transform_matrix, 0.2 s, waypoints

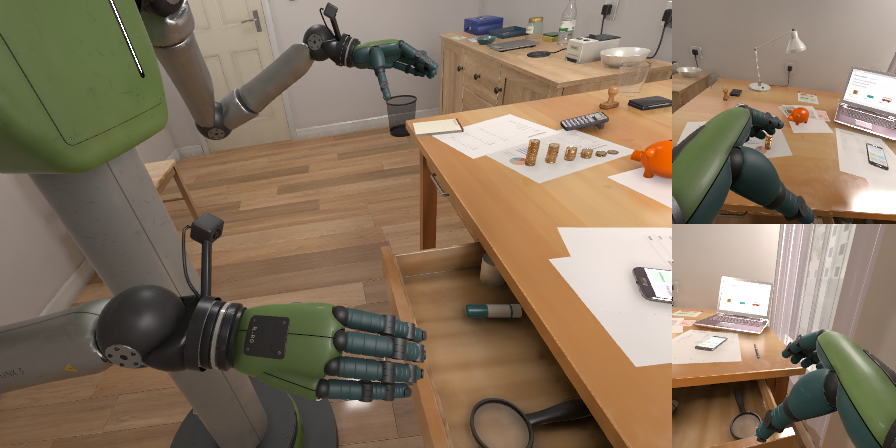R 485 -161 259, 55 46 -70, 83 -26 49, 86, tips 15 -4 125, 21 96 126, 4 97 126, -12 98 122, -28 97 106. L 464 404 375, 61 -49 -63, -76 -60 -26, 96, tips 15 12 123, 21 -106 124, 4 -106 125, -13 -107 122, -28 -104 102. Camera 551 -385 570, -30 77 -56, 95 27 -14
right matrix: -0.046 0.832 0.552 0.485 0.851 -0.256 0.458 -0.161 0.522 0.491 -0.697 0.259; gripper: 0.086; thumb: 0.015 -0.004 0.125; index: 0.021 0.096 0.126; middle: 0.004 0.097 0.126; ring: -0.012 0.098 0.122; little: -0.028 0.097 0.106
left matrix: 0.248 -0.755 0.606 0.464 -0.634 -0.600 -0.488 0.404 0.733 -0.263 -0.627 0.375; gripper: 0.096; thumb: 0.015 0.012 0.123; index: 0.021 -0.106 0.124; middle: 0.004 -0.106 0.125; ring: -0.013 -0.107 0.122; little: -0.028 -0.104 0.102

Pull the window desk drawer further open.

right matrix: -0.117 0.846 0.521 0.467 0.890 -0.143 0.433 -0.124 0.440 0.514 -0.736 0.226; gripper: 0.074; thumb: 0.015 0.004 0.125; index: 0.021 0.092 0.126; middle: 0.004 0.092 0.126; ring: -0.012 0.093 0.122; little: -0.028 0.091 0.109
